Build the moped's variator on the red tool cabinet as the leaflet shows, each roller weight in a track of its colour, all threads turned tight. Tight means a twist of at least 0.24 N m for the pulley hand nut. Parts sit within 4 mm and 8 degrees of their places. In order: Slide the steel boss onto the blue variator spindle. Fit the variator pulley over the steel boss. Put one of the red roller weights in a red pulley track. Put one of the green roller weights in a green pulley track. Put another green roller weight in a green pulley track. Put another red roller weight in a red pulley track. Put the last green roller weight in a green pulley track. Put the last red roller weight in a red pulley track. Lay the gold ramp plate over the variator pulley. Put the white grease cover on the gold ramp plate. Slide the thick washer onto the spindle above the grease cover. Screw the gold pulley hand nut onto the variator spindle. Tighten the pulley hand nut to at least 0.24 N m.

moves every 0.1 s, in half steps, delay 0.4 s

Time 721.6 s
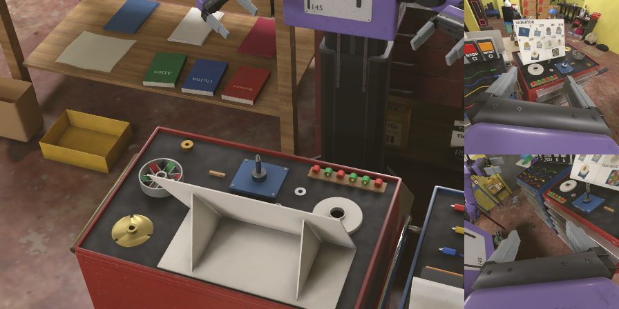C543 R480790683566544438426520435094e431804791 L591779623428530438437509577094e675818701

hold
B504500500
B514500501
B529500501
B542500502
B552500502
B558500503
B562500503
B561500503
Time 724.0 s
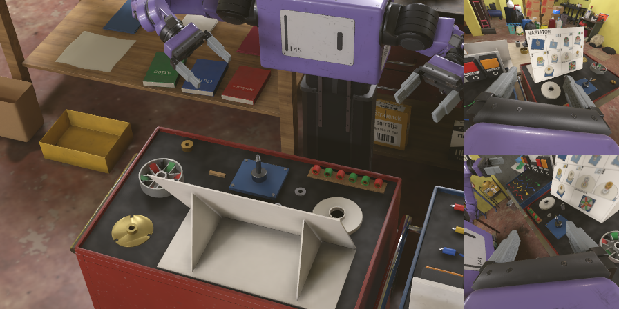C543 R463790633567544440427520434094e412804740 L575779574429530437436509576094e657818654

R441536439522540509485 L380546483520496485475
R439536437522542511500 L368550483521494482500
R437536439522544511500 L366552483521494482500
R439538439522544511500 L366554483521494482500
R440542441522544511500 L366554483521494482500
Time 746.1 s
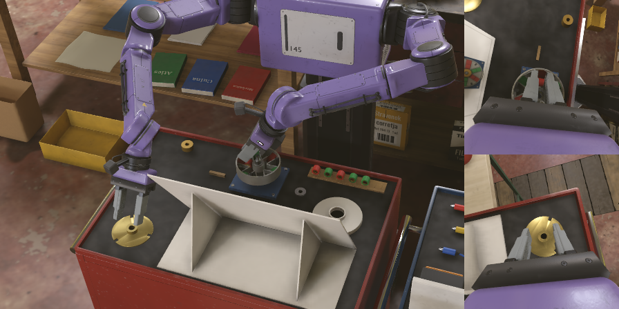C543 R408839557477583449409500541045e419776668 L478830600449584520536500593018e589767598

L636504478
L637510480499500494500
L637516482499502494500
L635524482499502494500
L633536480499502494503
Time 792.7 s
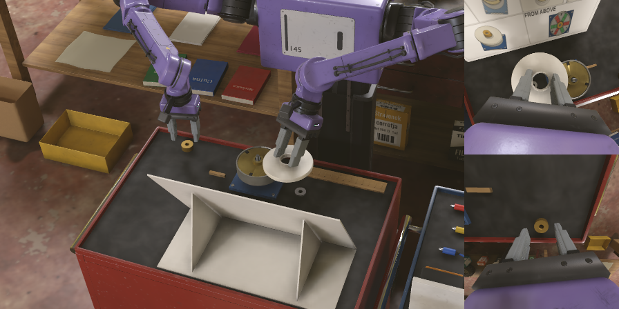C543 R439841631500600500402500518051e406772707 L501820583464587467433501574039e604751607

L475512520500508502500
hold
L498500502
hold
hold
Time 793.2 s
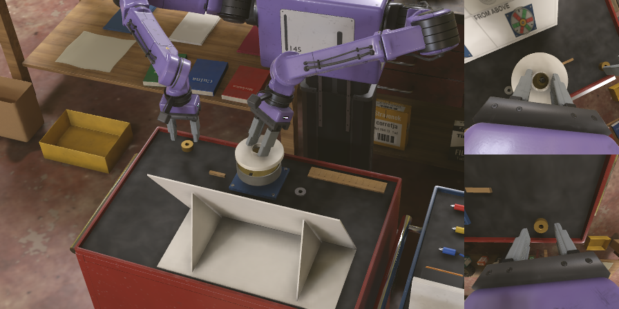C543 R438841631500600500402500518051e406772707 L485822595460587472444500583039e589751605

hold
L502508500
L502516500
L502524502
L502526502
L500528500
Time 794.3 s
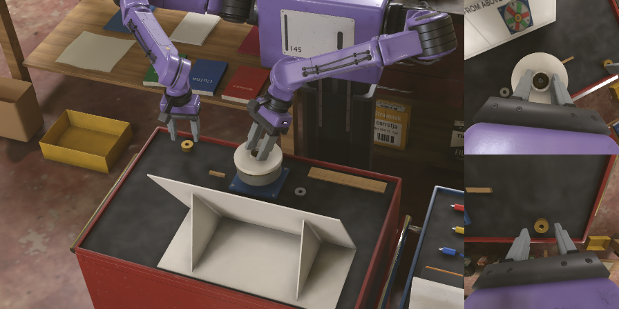C543 R439841631500600500402500518051e406772707 L485827595459587473445500583039e587753604

hold
hold
hold
L502500502500500500510
hold
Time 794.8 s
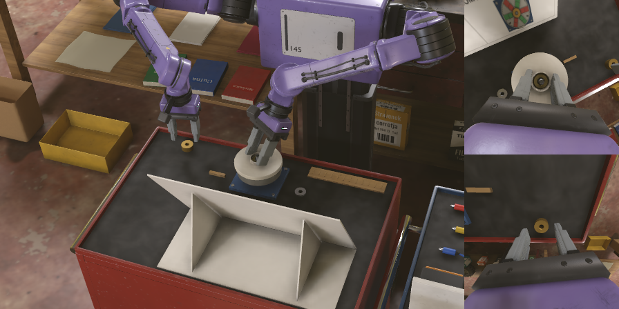C543 R439841631500600500402500518051e406772707 L485831595459587473445500583039e586755604

hold
L500500500
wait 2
L500496500
L500474500
L506450497500498500500
L530436483500492500500
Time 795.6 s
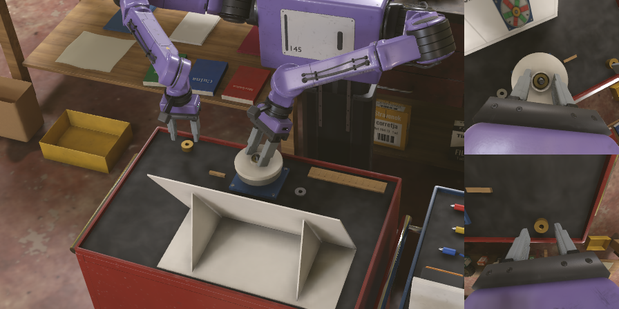C543 R439841631500600500402500518051e406772707 L485831595459587473445500583049e586755603

L558440470502486500497
L586462456502484500500
L601492447502482500500
L599532447502482498500e578508506
L586564454500482498500
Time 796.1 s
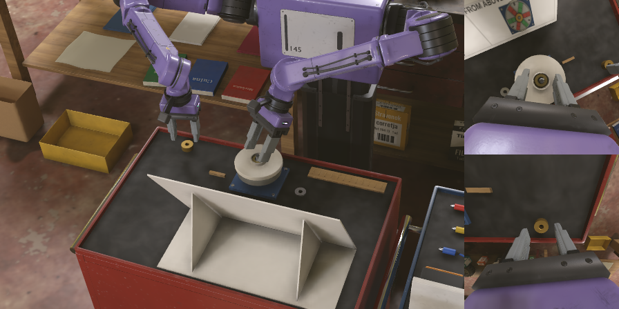C543 R439841631500600500402500518051e406772707 L486825595460587472444500583049e589752605

L562586468500484498500
L539594479502484498500
L521580491502488498500
L510560496500490498500
L504534499
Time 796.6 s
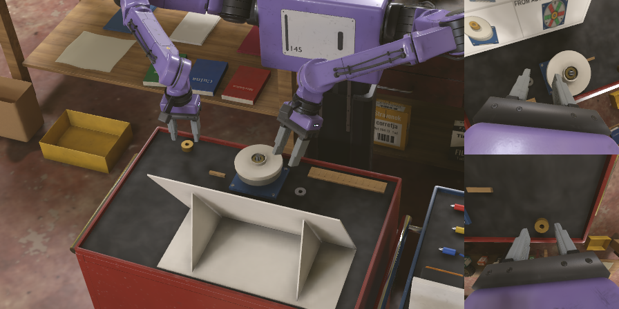C543 R439841631500600500402500518051e406772707 L504825585463587468434499575046e605752606

hold
L500504500500500500500
hold
hold
hold
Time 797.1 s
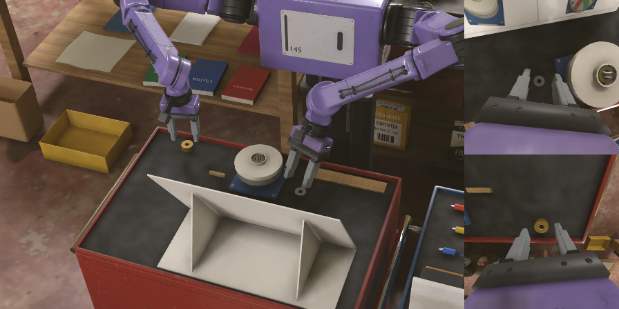C543 R439841631500600500402500518051e406772707 L509839582467588466428500569046e604757603

L502524500
L502544500
L502552502
L500542500
L500524500
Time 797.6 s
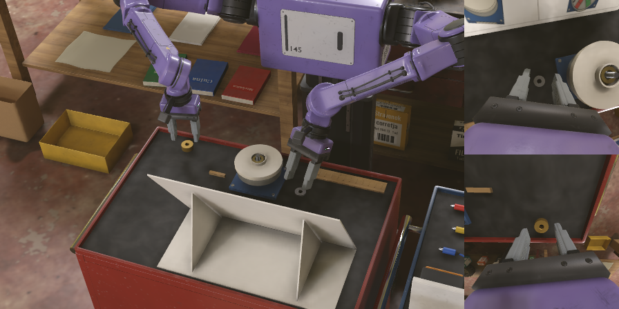C543 R439841631500600500402500518051e406772707 L509840582467588466428500569046e604757603

hold
hold
L500500500500500500473
L500500500
hold
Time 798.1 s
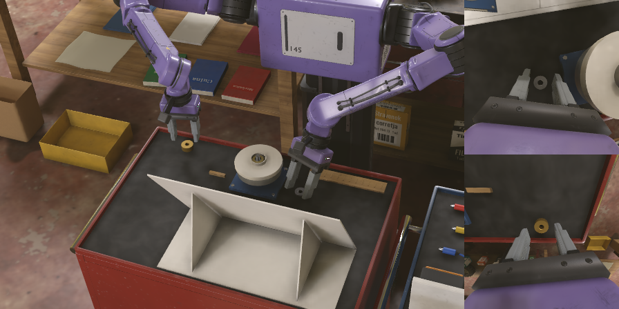C543 R439841631500600500402500518051e406772707 L510849582467588466428500569046e602761601

hold
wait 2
L500474500500502500500
L500446500500504500500
L500410500500508500500
L497390505500512500500
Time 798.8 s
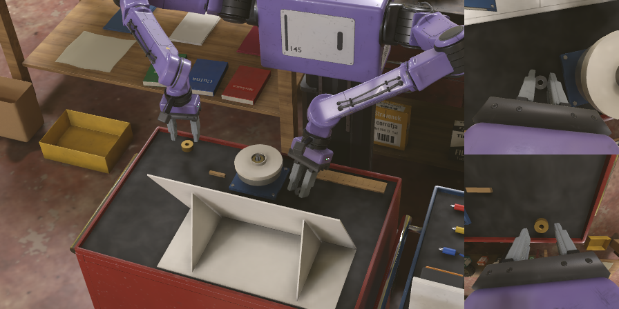C543 R439841631500600500402500518051e406772707 L510849582467588466428500569027e602761601

L480386513500516500500
L457396523500518500500
L427426536500518500500
L402458546500516500500
L395488552500516500500
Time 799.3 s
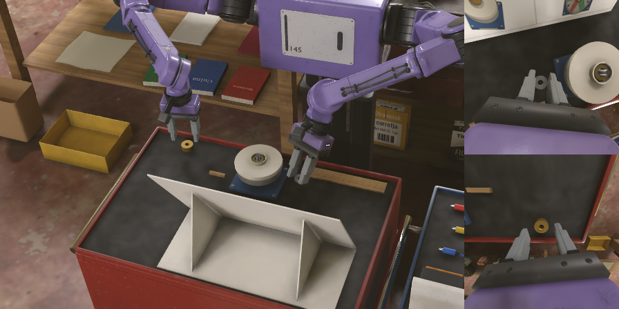C543 R439841631500600500402500518051e406772707 L509834582465588467431500573027e606756604

L401504551500514500500
L424514541500512502500
L448518529500508502500
L472514515
hold
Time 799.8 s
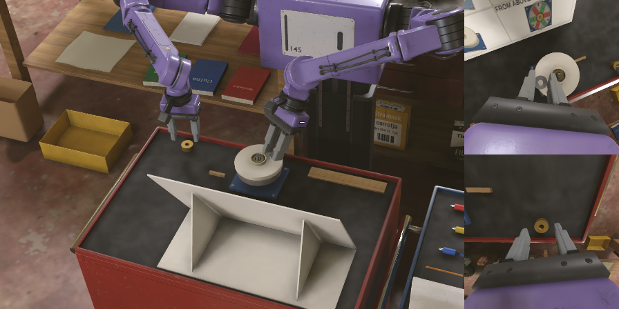C543 R439841631500600500402500518051e406772707 L493823590462588472440500580027e596751606

hold
hold
hold
L502504500
L502506500
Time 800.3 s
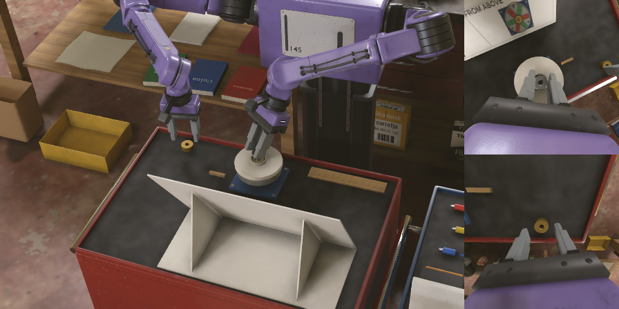C543 R439841631500600500402500518051e406772707 L484825595461588474444500583027e586752605

L502510500
L500512502
L500514502
L500514502
L500512500
L500510500
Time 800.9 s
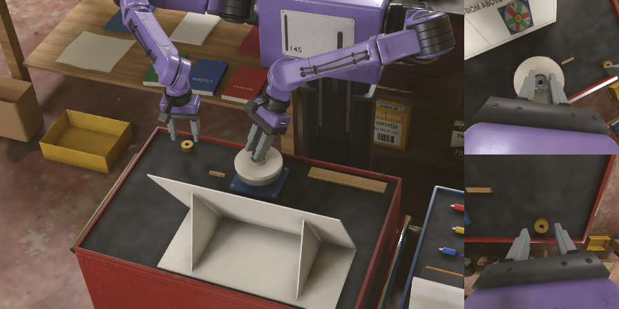C543 R439841631500600500402500518051e406772707 L484826595461588474444500583027e586752605

hold
hold
hold
L502500500500500500510
hold
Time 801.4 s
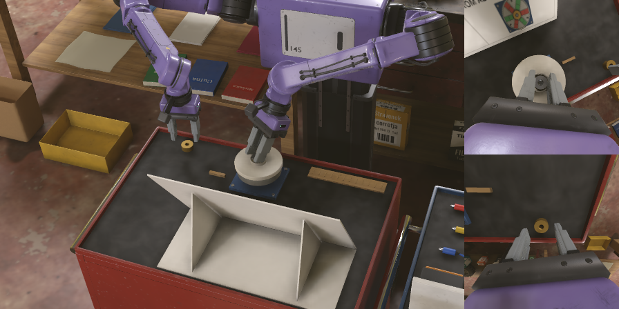C543 R439841631500600500402500518051e406772707 L484829595461588474444500583027e585753604

hold
hold
R500504500 L500496500
R502524500 L506472499500498500500
R502544500 L518448499500496500500
